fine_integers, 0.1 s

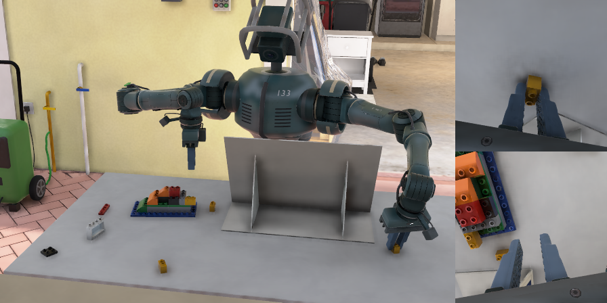R 391 -139 120, 0 0 -100, -91 -41 0, 24. L 461 496 20, -30 -22 -93, 57 -82 1, 15. Base. Camera 1852 644 737, -86 -39 -33, -41 91 1
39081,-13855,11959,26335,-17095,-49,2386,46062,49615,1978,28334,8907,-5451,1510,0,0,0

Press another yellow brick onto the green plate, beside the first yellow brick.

39077,-13856,11950,26336,-17094,-50,2386,46066,49612,1986,28340,8915,-5429,0,-3,-14,1
